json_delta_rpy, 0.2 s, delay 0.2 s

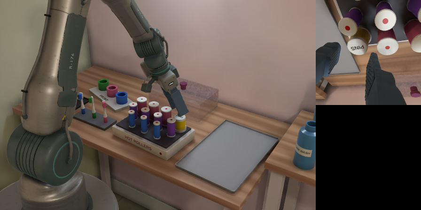R 549 10 129, 32 -17 -93, 49 87 1, 47. Base. Camera -367 -624 780, 68 53 -51, 60 -80 -2

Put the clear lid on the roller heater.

{"arm": {"position": {"x": 39.6, "y": 23.2, "z": 6.2}, "rotation": {"roll": -0.5, "pitch": -0.8, "yaw": 6.0}, "grip": 0.44}}
